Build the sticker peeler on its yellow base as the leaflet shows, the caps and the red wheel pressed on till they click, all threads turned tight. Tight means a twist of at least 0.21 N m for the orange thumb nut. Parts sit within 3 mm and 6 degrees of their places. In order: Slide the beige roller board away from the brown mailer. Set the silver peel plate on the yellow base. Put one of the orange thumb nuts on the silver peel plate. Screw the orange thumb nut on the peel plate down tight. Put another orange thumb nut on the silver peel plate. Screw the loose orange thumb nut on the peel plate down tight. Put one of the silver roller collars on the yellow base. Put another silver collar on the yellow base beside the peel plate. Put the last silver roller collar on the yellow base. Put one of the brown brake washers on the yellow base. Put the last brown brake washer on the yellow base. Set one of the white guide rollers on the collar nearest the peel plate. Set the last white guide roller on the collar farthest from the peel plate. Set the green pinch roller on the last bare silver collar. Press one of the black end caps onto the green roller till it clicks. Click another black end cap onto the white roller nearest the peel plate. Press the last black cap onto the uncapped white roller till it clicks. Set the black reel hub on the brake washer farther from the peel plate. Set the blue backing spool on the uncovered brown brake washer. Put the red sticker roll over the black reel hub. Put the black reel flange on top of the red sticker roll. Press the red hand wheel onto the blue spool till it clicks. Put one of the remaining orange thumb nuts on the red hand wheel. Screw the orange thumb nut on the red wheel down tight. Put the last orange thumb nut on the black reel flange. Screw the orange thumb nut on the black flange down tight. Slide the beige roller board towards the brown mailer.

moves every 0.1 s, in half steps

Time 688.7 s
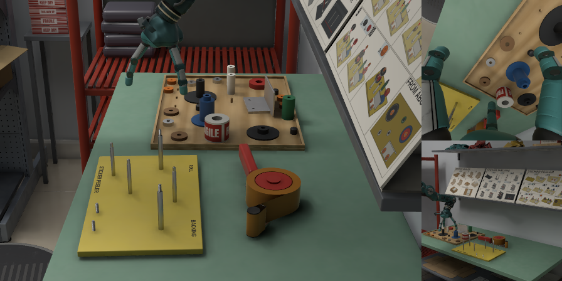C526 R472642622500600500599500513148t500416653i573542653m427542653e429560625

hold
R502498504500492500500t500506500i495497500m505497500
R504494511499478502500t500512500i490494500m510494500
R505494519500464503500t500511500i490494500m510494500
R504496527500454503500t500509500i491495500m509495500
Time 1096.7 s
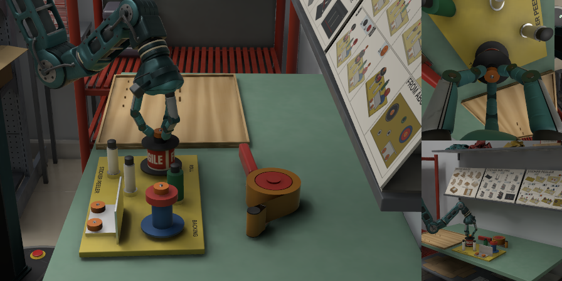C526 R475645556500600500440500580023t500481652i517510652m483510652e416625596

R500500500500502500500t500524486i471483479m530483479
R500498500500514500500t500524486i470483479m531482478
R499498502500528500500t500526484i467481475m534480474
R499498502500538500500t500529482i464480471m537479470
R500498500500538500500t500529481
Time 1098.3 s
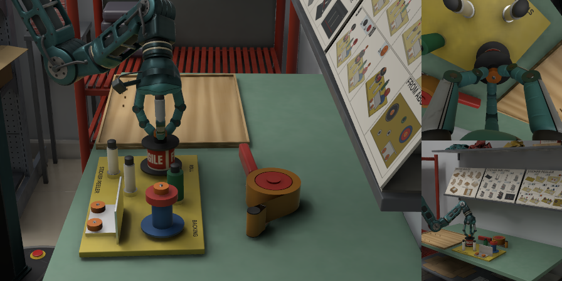C526 R475645555501600500490500599020t500485650i517510652m483510652e421622596

hold
Rt500521488i469483478m531483478
Rt500507497i488494495m512493495
Rt500499500i500500501m500500501
Rt500499500i501501500m499500500
Rt500499499i501501499m499500499
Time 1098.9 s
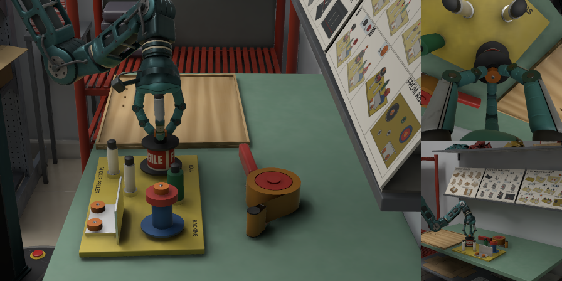C526 R475645555501600500491500600025t500482652i519511653m481511653e421622596

Rt500499499i501501499m499501499
Rt500497499i503502499m497502499
Rt500495500i504502500m497502500
Rt500494501i502501500
Ri501501501
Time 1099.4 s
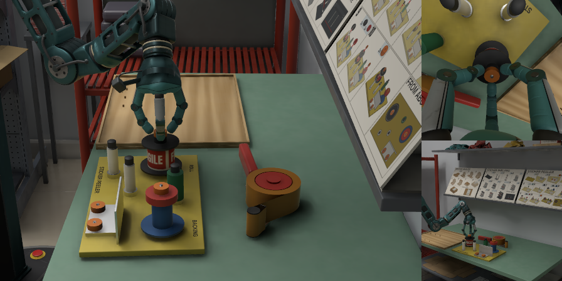C526 R475645556500600500491500600033t500477651i522513652m478512652e422622596

R500496500t500498501
R500474500
R501452506500498500500
R509454540500486500500
R513472580498474499500
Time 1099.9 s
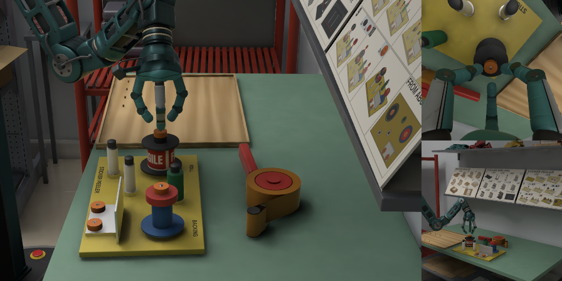C526 R475638559501600500488500599036t500473652i523513653m478513652e424621596

R511488604498466499500
R506494610500464500500
R500498611500462500500
R493502610500462500500
R484504608500460500500
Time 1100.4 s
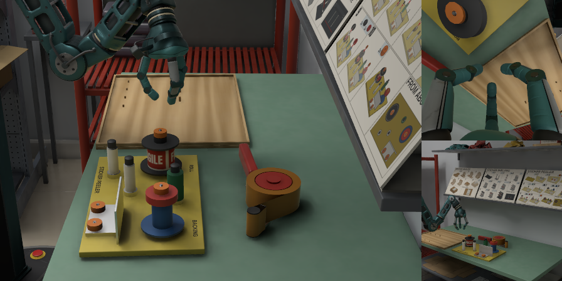C526 R477637586501600499457502590036t500474652i523513653m478513652e420624608

R479504609502460501500
R471504605503460500500
R464506605503458500500
R457508601500458500500
R450510596500456500500
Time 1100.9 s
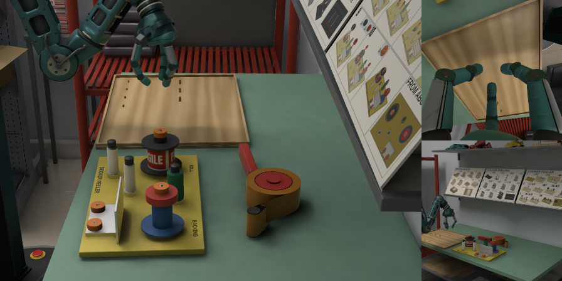C526 R469638614502600499427502569036t500474652i523513653m478513652e410628617

R443512593502456501500
R437516588503454503500
R429518581502454501500
R424522575502454501500
R419530568502452501500
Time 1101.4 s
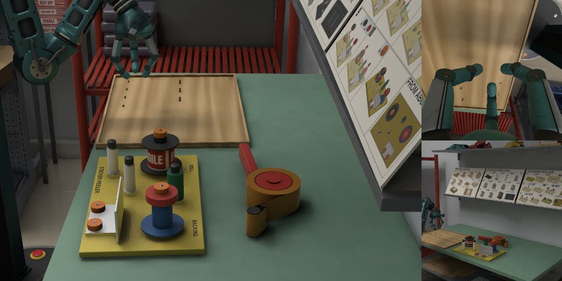C526 R452642636502600499406502534036t500474652i523513653m478513652e394631618

R417538559503452503500
R418550547502454504500
R426560538502460504500
R448562523500474503500
R471554510502486501500
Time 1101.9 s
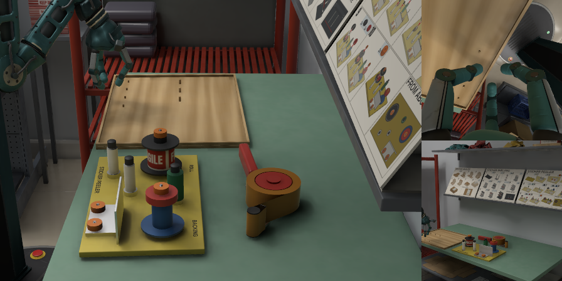C526 R434653647500600499400500500036t500474652i523513653m478513652e379631604

R490534502
hold
hold
hold
R502518501i499499499
